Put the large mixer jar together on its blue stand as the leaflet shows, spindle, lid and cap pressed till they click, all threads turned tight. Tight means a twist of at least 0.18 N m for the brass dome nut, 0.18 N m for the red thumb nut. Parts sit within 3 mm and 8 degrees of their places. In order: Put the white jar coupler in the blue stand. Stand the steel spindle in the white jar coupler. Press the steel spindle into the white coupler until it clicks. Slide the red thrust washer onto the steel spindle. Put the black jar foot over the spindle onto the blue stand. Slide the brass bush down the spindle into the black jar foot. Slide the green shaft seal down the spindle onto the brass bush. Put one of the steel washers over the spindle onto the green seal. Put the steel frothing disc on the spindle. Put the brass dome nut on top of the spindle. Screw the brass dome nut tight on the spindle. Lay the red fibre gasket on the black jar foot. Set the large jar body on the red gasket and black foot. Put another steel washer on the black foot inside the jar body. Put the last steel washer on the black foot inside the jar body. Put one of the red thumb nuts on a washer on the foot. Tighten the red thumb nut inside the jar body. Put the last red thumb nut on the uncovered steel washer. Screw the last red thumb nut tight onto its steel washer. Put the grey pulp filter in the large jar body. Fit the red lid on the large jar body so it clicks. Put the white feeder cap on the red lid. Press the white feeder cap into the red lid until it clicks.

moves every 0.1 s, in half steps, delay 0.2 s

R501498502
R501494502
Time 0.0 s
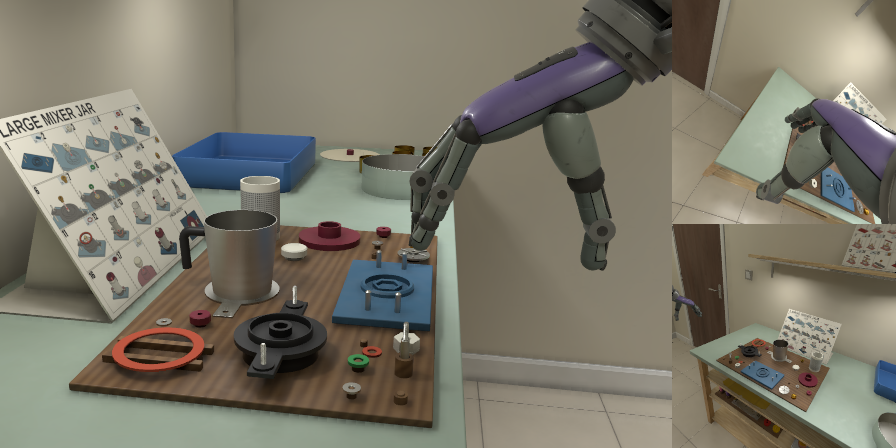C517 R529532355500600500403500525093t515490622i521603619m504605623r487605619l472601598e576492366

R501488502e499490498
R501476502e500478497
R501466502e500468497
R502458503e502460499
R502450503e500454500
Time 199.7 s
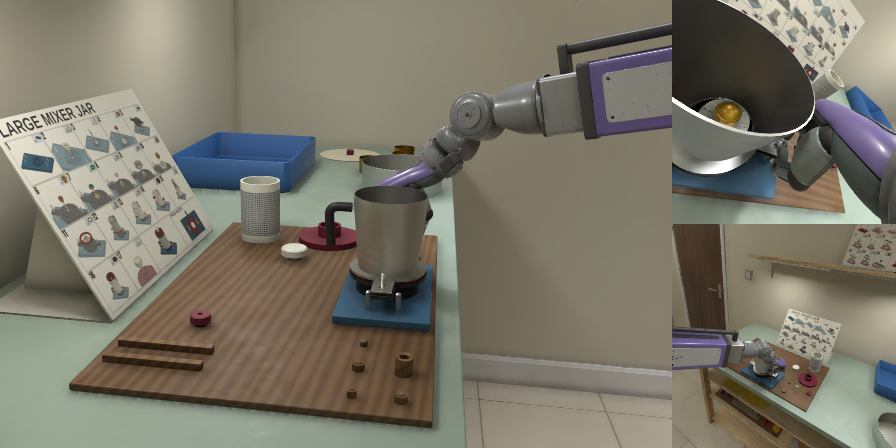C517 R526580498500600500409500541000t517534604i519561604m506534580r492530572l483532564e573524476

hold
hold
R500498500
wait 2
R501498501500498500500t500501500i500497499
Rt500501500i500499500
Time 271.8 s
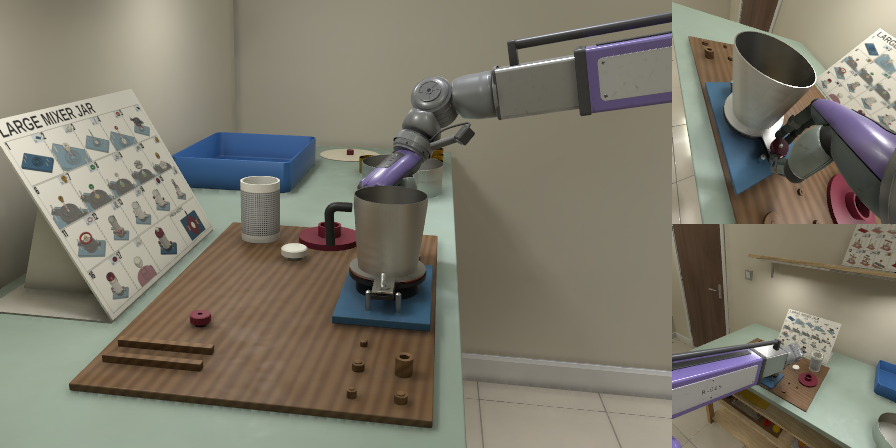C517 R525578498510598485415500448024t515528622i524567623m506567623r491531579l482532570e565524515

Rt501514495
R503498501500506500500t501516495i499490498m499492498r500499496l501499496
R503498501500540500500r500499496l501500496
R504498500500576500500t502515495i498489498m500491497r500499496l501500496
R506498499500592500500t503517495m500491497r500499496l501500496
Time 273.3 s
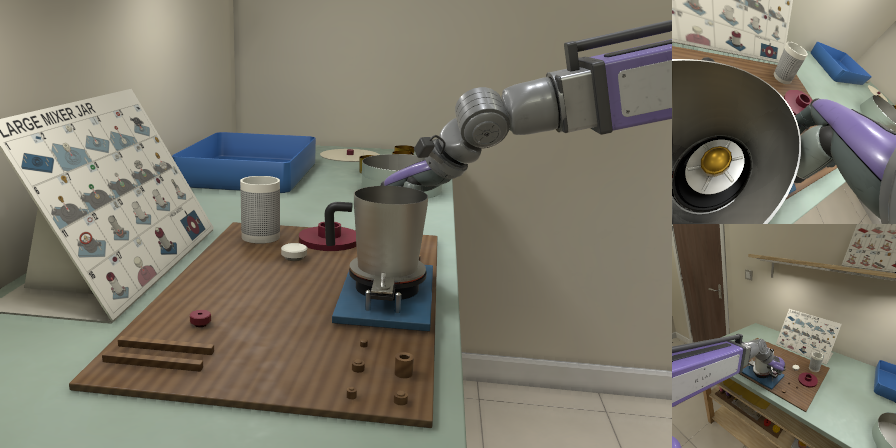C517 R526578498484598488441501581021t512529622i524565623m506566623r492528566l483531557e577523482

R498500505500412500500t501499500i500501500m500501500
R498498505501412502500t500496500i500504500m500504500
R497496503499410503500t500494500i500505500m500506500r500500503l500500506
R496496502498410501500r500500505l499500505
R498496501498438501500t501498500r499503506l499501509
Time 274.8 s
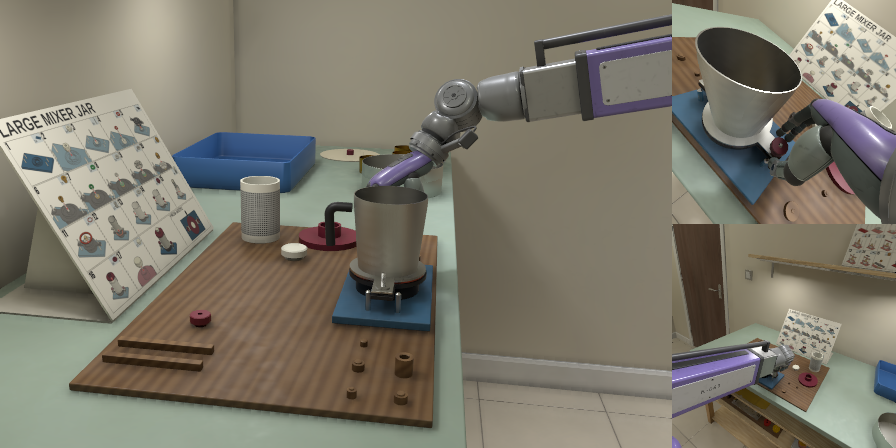C517 R525578498504598481401501485032t515524622i524570623m506572623r491531578l482532570e574524507

Rt500504500i499499500m500495500
Rt500499500m500495500
R502498499t500503499i499497499m500499499
Rt501512496i499491498m500495498r500499497l501500499
R503498501500518500500t502520493i499489497m499492496r500499496l502499496
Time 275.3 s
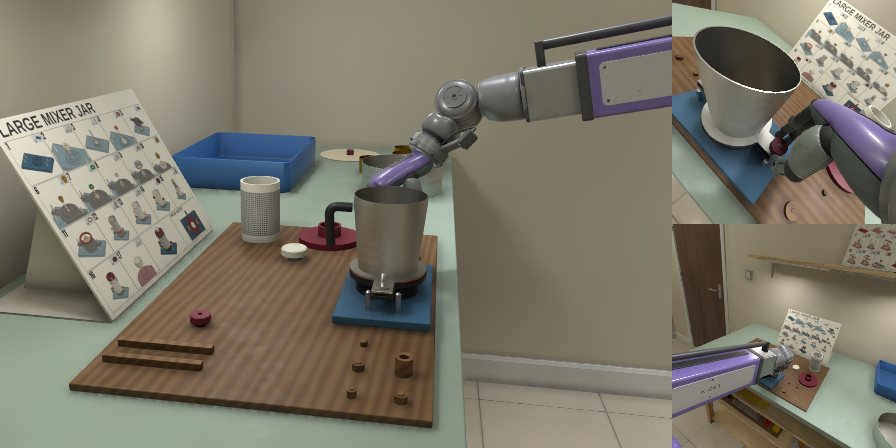C517 R525578498503598481401501486023t515527622i524567623m506565623r491531578l482532570e574524507

R503498501500540500500m499491497r500499496
R504498498500554500500r500499496l502499496
R502498499500560500500t505518494i498490498m500493497r500499496l501499496
R502498499500562500500t507520493i498489497m500491496r500499496l501499496
R501498497501562502500t508522492i498488497m500490496r500499496l501499496
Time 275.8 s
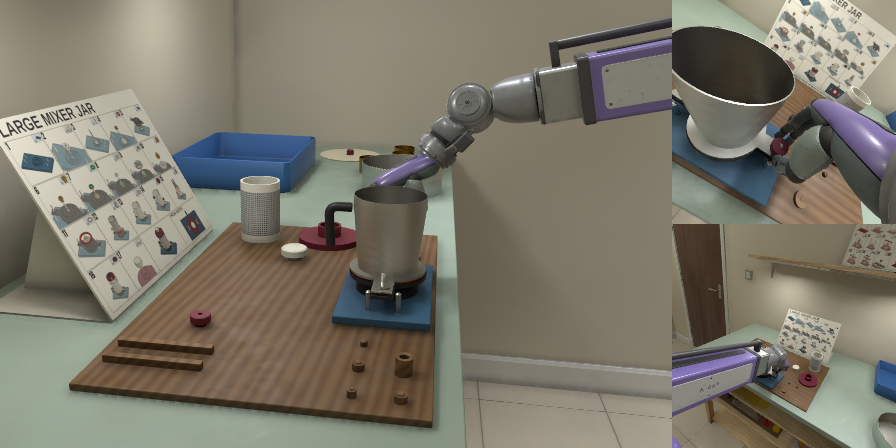C517 R526578498498598481401501517019t511530621i524564623m506564623r492530574l483531565e578524501

R501498497500560500500t508525490i497487496m500488495r500499496l501500497
R501498497500556500500t509525490i497488497r500499496
R500498500502538499500r500499496l500501498
Rt510525490r500499496
R501498502500504500500
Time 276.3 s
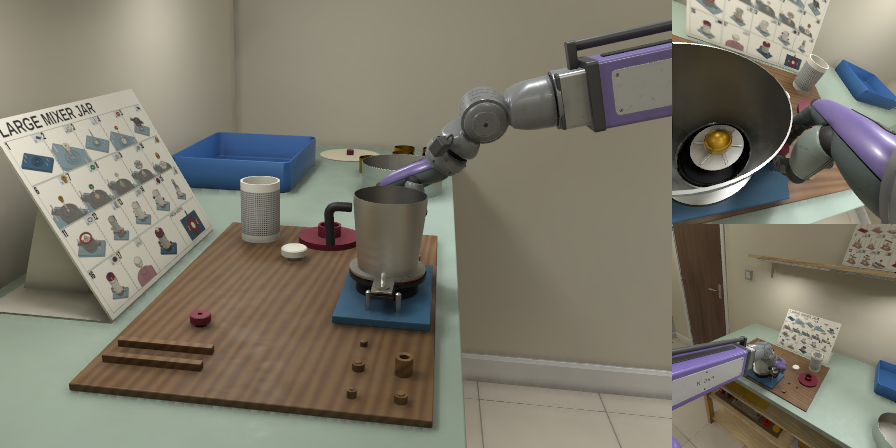C517 R525578498489598484421501562019t511530621i524563623m506564623r492529570l484530560e579523488

Rt511525490r500500497l500501499
hold
R501498502500500500500
Rt511525490i498487497m499487495r500501498
R502498499500500500500t507516495i499492498m499492497r500500499
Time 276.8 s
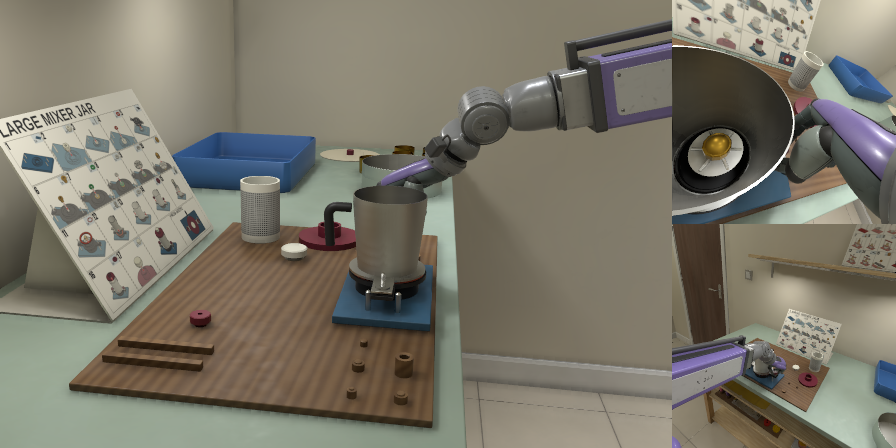C517 R525578498488598485426501567019t511530621i524563623m506564623r492528566l483531557e579523486

R502498499500498500500t501503500i500499500m500499500r500499500
R501498502500496500500t499500500i499501500m501500500r500500501
Rt500499500m501501500
R501500502500488500500i499501499
R501500502500460500500t501500499m500501499
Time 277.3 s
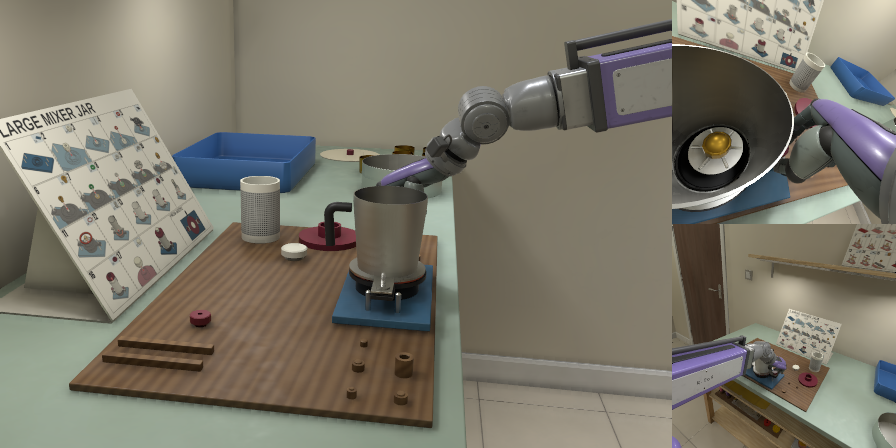C517 R525578498488598485424501565022t511528622i524565623m507565623r492528566l483531557e579523486

R501500502500436500500t500497499i500504499m500504499
R500498504498424501500t502493500i500508500m499508500r500500503l499500504
R500498504498420501500t502494500m499508500r499501506l499500508
R499498503498424501500t503497501i500504501m500504501l499500510
R498496501498438501500m500500501r500501503l500500505
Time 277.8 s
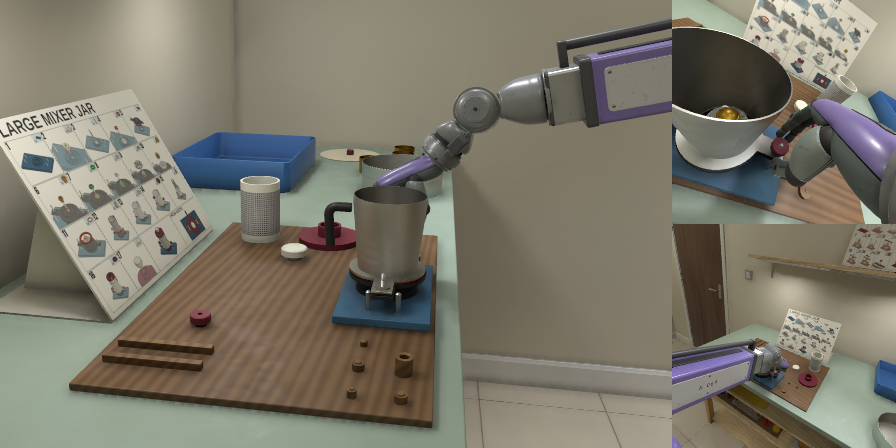C517 R526578498497598482402501522033t512523621i524571623m506572623r492528568l483531559e579523497

R499496503498466501500t501501500i500499500m500499500r500501503l500501502
R501498502t501501500r500501503l500501502
hold
R502498499500500500500r500501503l500501502
Rr500501502l500501504
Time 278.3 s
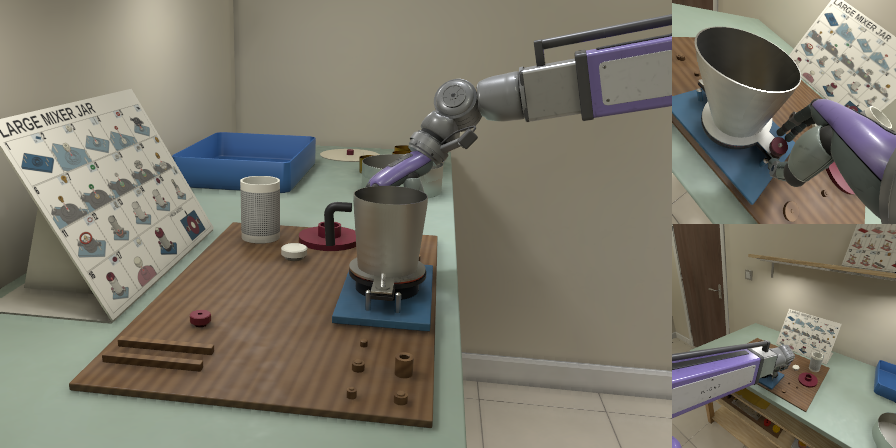C517 R525578498504598481401501485036t515522622i524572623m506573623r492530575l482532567e574524507

hold
Rt500503500i500498500m500498500
Rt500505500i500496500m500495500
R501500502500502500500i500496500
Rt500504500i500495500m500495500
Rt500504500i500496500m500495500
Rt500504500i500495500m500495500
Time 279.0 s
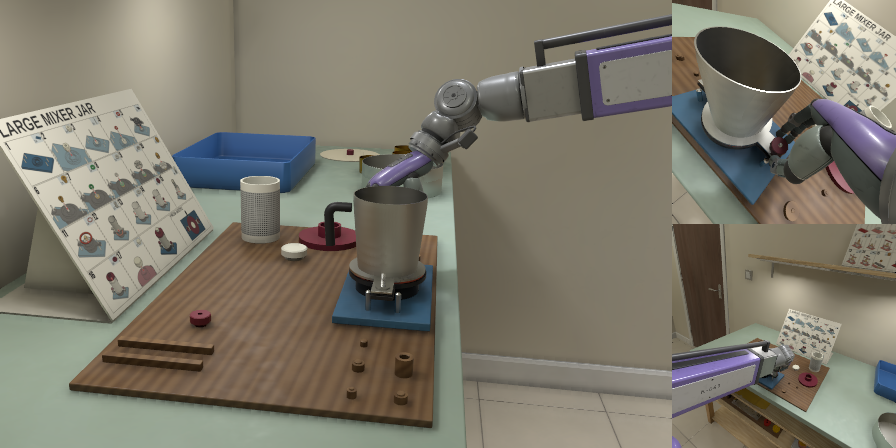C517 R525578498504598481401501486028t515526622i524569623m506569623r492531578l482533570e574524507

Rt500499500i500501500m500495500
Rt500503499i499497499m500499499
R502498499500506500500t501514495i499492498m500495497r500499497l501499498
R502498499500518500500t502520493i499490498m500493497r500499496l501499496
R502498499500530500500m500492497r500499496l502499496
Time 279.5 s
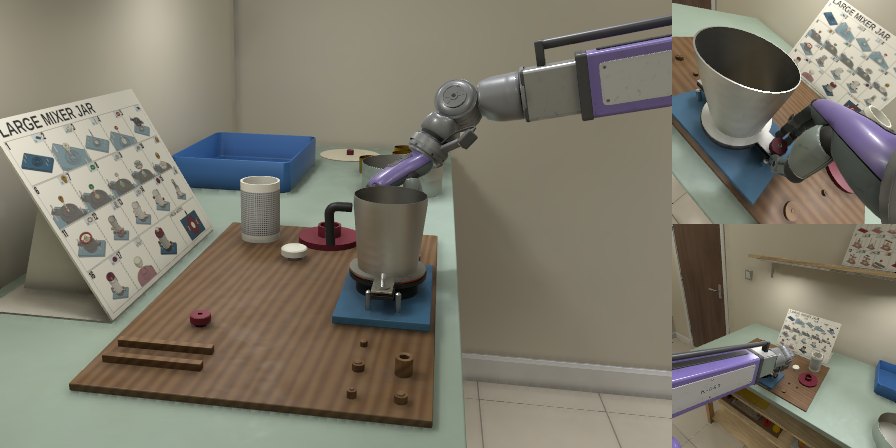C517 R525578498503598481401501487023t515528622i524566623m506565623r492531578l482533570e574524507

R502498499500538500500i498490498r500499496l502500496
R502498499500542500500t505520493i498489497m499490496r500499496l502500496
R502498499501542502500t507521492i498489497r500499496l501499496
R502498499501540502500t508522491i498489497m499489495r500499496l501499496
R502498499500538500500t510524490i498489497m500488495r500499496l500499496
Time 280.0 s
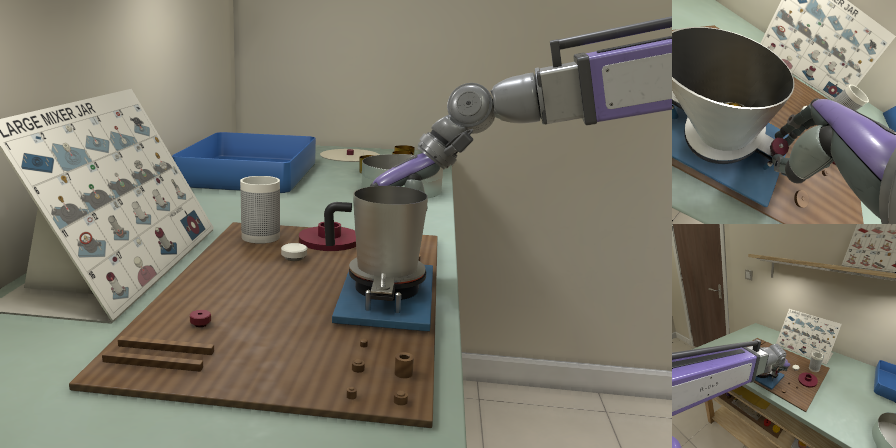C517 R525578498498598481402501518019t511530621i524564623m506564622r492530573l484532564e578524501

R502498499500530500500r500499496
R502498499500516500500r500499496l500500497
Rt511523491i497489497m499487495r500500496
R500498500500502500500
hold
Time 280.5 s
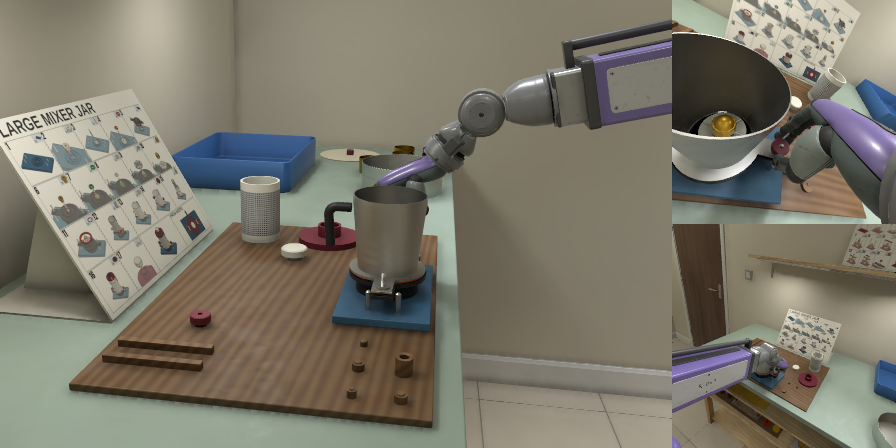C517 R526578498493598482409501542019t511531621i525564623m507565623r492528567l483530558e580523493

Rt512524490m499486494r500500497
Rt508515495i498493498m500492497r500500498
R501498502500498500500t501503500i500499500m500499500r500500501
R501498502500496500500t499500500i500501500m500501500r500500501
Rt500499500
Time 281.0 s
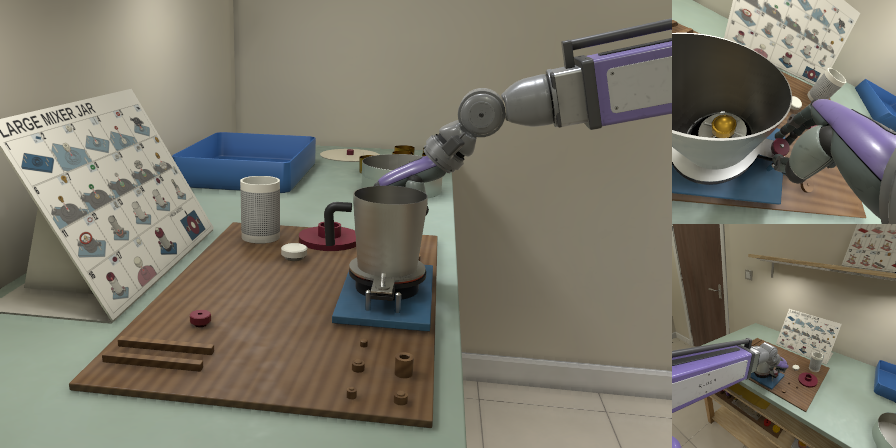C517 R525578498493598483409501541019t511530621i524564623m506565623r492528565l483531557e580523493

R501500502500488500500i500501500m500501500
R501500502499460498500t501499500i500501500m500501500
R500500504499436498500t501497500i500504500m500504500
R497498503498428501500t502493500i500508500m500506500r500500503l500500506
R499496503499436503500t503494500i499506500l499500505
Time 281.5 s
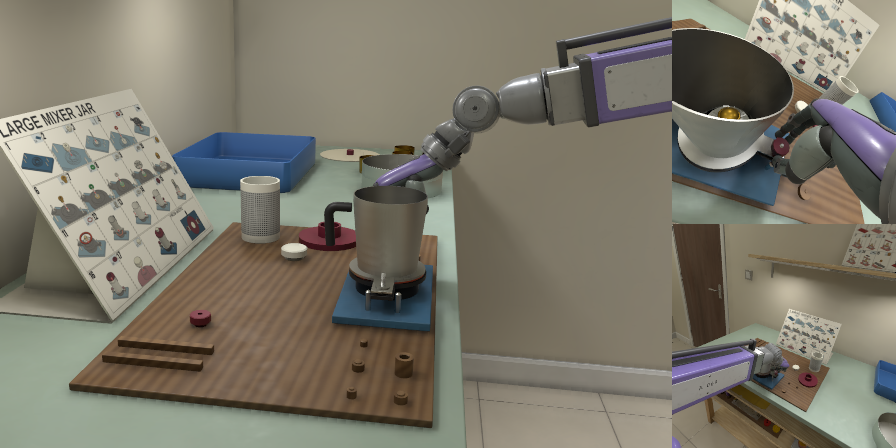C517 R526578498498598482402502521024t511528621i525567623m506568623r492528566l483531557e579523497

R501496502499464503500t503497500i499503500r499502506l499501509
R501498502r499502506l500501505
Rr499501504
Rt501500500r500501503l500501502
Rr500501503l500501502
